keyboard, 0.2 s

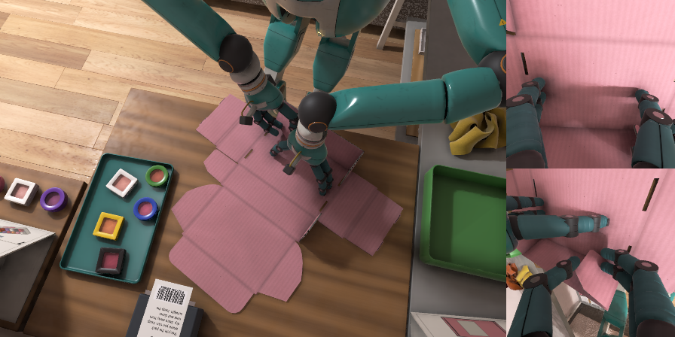R 66 768 431, 46 86 -22, -77 51 39, 30, tips 0 -24 146, 12 23 146, -12 22 146. L 102 801 338, -4 100 -6, -79 1 62, 126, tips 0 76 145, 12 -74 147, -12 -75 146. Base. Camera 817, -1 92 39, 100 1 0

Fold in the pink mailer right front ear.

R> a15 r33 w16 i3 e5 j6 L> x8 middle 0 1 0
